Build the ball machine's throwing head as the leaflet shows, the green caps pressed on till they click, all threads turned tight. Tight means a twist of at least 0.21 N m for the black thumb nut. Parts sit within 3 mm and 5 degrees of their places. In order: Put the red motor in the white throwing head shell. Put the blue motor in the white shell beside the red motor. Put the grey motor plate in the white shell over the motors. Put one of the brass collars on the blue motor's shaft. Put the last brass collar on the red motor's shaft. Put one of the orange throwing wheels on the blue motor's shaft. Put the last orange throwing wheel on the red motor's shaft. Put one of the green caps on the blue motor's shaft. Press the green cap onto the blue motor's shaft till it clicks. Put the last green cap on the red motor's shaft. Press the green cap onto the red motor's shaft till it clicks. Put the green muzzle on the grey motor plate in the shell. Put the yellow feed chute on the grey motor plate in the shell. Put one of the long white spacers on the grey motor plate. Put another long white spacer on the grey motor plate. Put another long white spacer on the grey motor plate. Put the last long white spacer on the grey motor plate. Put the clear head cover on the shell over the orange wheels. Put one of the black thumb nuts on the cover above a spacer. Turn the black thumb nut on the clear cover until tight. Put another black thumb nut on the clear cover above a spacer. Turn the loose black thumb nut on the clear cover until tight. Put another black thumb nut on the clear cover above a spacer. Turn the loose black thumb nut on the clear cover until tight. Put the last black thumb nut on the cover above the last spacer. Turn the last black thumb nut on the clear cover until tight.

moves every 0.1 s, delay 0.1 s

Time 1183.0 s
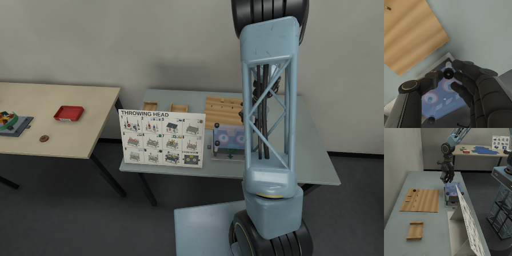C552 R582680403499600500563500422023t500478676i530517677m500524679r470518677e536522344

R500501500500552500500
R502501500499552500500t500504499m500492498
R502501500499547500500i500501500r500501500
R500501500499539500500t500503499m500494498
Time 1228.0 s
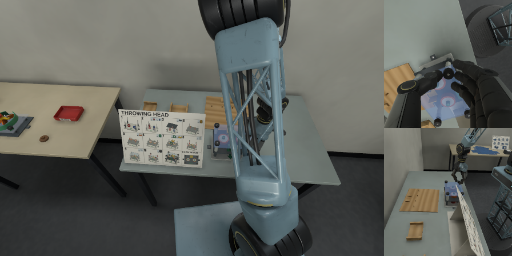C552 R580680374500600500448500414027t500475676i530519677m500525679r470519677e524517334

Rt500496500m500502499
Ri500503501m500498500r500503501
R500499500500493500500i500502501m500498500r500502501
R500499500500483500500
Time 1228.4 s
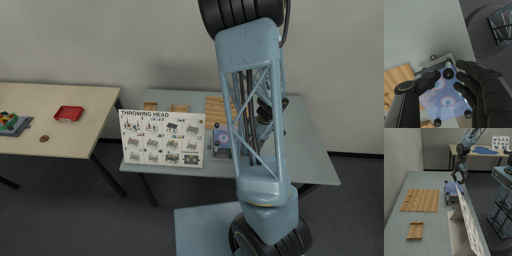C552 R580680374500600500448500414035t500470676i530526677m500529678r470526677e524517334

R500499500500469500500
R500499499500456500500
R500499499500450500500
R499499500500448500500
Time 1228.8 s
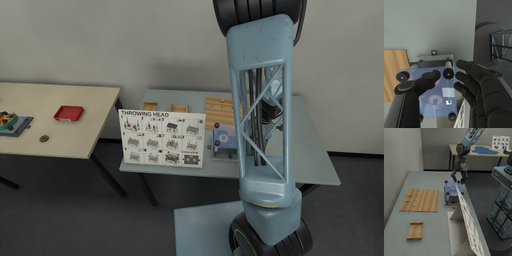C552 R580680374500600500488500401034t500470676i530527678m500527678r470527678e530515332

R500499500500447500500
R500499499500446501500
R500500499500446501500
R500500499500446501500
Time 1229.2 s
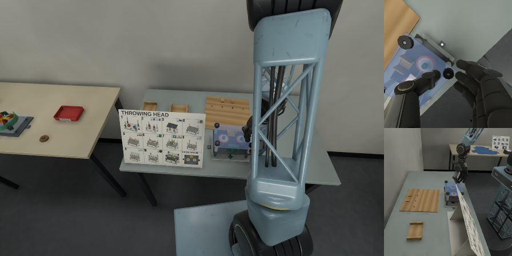C552 R580679374500600500561500421034t500470676i530527678m500527678r470527678e540511329

R500500500500451500500
R501499500501462500500
R500499500501476500500
R500500499500490501500
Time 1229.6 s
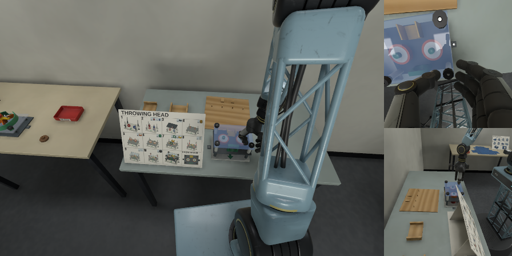C552 R580679374500600500598500479034t500470676i530527678m500527678r470527678e548509326

hold
R500500500500500500500
R500500500
hold
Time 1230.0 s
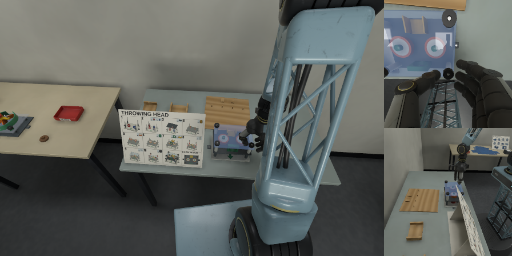C552 R580679374500600500599500488034t500471676i530527678m500527678r470527678e549509326

hold
hold
hold
R499501497t500503500i500496500m500496500r500496500
R499502494t500507500i500492500m500493500r500492500
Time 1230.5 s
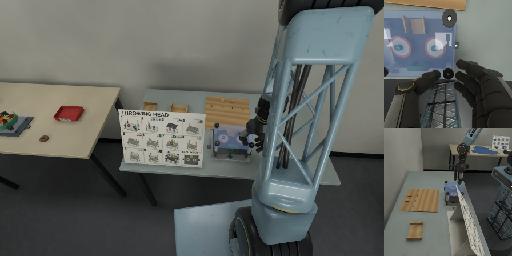C552 R580679374500600500599500488034t500471676i530527678m500527678r470527678e549509326

R499502492t500510500i500489500m500490500r500489500
R499502493t500511500i500494500m500494500r500494500
R499501496t500505500i500494500m500501500r500494500
Rt500504499i500497499m500496499r500497499
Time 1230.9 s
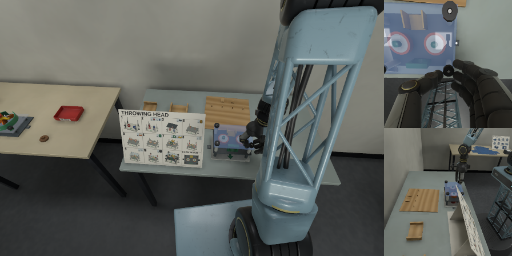C552 R579680371500600500599500488018t500479676i530518678m500521679r470518678e550509325

Rt500511495i500493497m500491497r500493497
R500500500500502500500t500513494i500492497m500490497r500493497
R499500500500509500500t500513494i500493497
R498499501500518500500t500514494i500492497m500491497r500496499
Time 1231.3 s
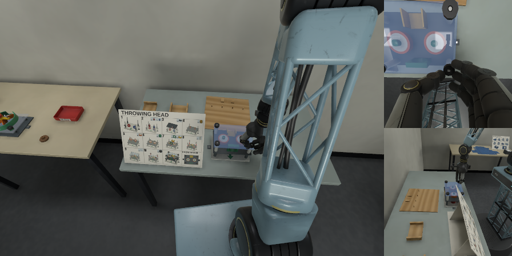C552 R579681370500600500599500486014t500482675i530515677m500519678r470511676e549509325

R497499502500530500500t500516492i500491496m500490496r500496498
R497499503500540500500t500516492i500490496m500489496
R497499504500545500500t500518491i500489495m500488495r500496498
R497499504500546500500t500520490i500488495m500486495r500496498
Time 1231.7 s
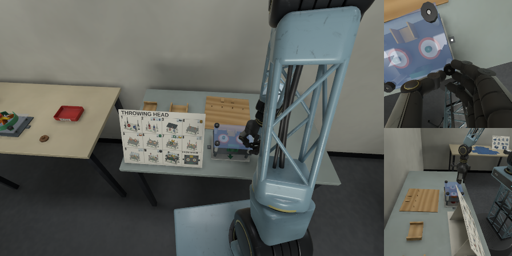C552 R578681371500600500586500450012t500484674i530514677m500519678r470507674e545510326

R498499505500547500500t500522489i500487495m500485494r500496498
R499499505500547500500m500484494
R499499504500547500500
R499500503499547500500t500519490i500490495m500479492r500499500
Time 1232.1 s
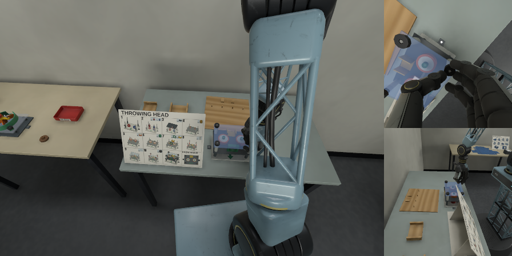C552 R577680373500600500537500407013t500486673i530512677m500522678r470503672e536512329

R499501502499547499500t500517492i500492496m500477491
R499502502499546499500t500516493i500493497m500479493
R499504502499538500500
R499504501499528500500
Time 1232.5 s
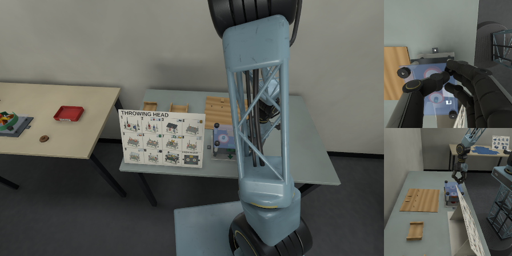C552 R578679376500600501472501404007t500492669i530504674m500523679r470503672e526516332

R497504499499516500500t500510496i500500499m500480493r500500501
Rt500508497i500501500m500481494r500501502
R496504498t500507498i500503500m500482494r500502502
Rt500506498i500504501r500503501
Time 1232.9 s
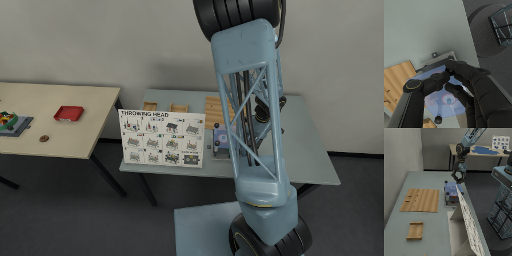C552 R578679376500600501449501414008t500493670i530502673m500524679r470503673e522518334

Rt500504499i500505502m500484495
Rt500497501i500511503m500489496r500508502
Rt500483505i500522505m500500498r500519504
Rt500474506i500523505m500508499r500526504
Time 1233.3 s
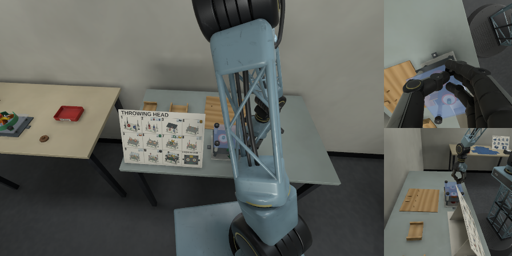C552 R578679376500600501449501414009t500492670i530502673m500524679r470506674e522518334

Rt500472506i500532506m500510499r500522502
Rt500476504i500530504
Rt500490501i500518501m500504500
Rt500497500i500505500
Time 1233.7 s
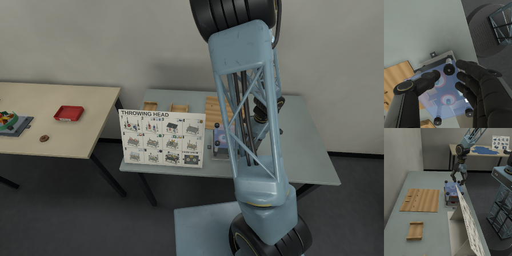C552 R578680376500600500448500414042t500467676i530530678m500532678r470531678e521518334

Rt500502500i500497500
hold
hold
hold
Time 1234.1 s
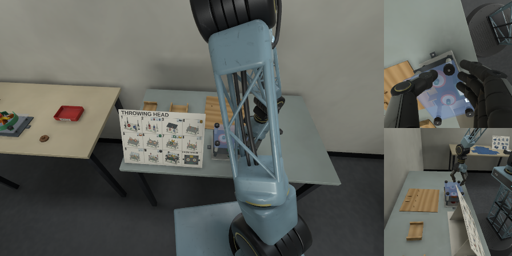C552 R578680376500600500448500414046t500464676i530534678m500533678r470533678e521518334

hold
R500499500
R500497500
R500492500
R500486500
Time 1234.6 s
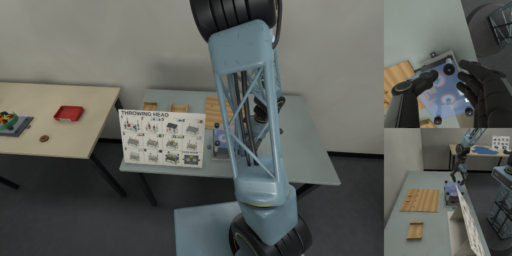C552 R578679376500600500448500414045t500465676i530533678m500533678r470533678e521518334

R500477500
R500469500
R500459500
R500453500
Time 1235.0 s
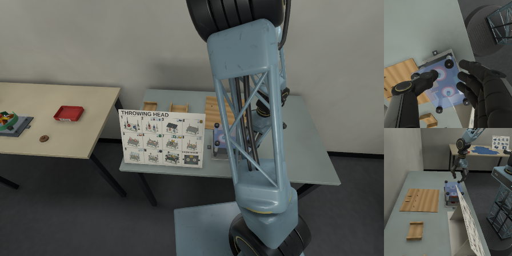C552 R578669376500600501448500414045t500465676i530533678m500533678r470533678e520514326

R500457499e491488467
R501466500e480498480
R500476501e479503490
R500484500e484503495
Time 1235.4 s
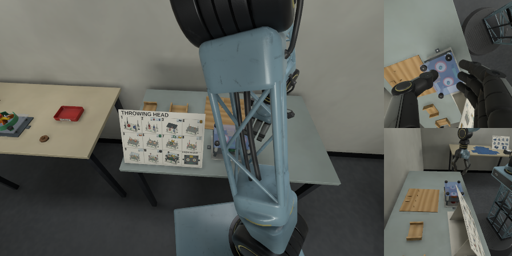C552 R578651376500600501448501414045t500465676i530533678m500533678r470533678e515509311

R501490500e488504499
R500495501e489505501
R499498501
hold
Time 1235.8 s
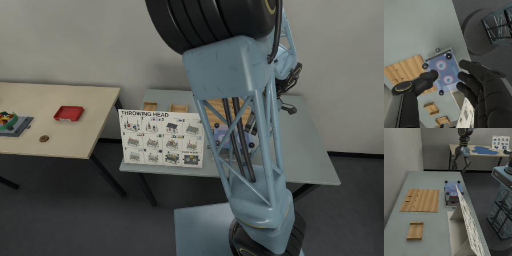C552 R577648376500600500448500414045t500465676i530533678m500533678r470533678e511510310

hold
hold
hold
hold
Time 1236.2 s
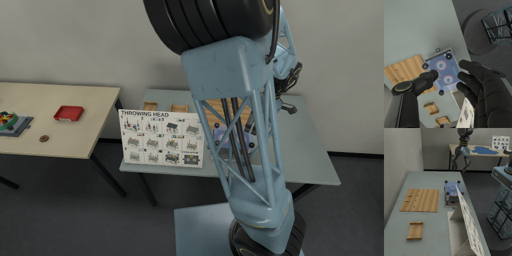C552 R578648376500600500448500414045t500465676i530533678m500533678r470533678e510510311

hold
hold
hold
hold
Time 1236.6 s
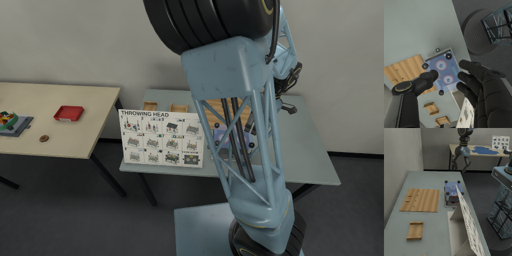C552 R578648376500600500448500414045t500465676i530533678m500533678r470533678e510510311

hold
hold
hold
hold
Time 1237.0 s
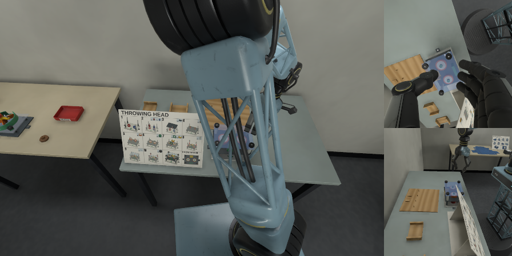C552 R578648376500600500448500414045t500465676i530533678m500533678r470533678e510510311

done
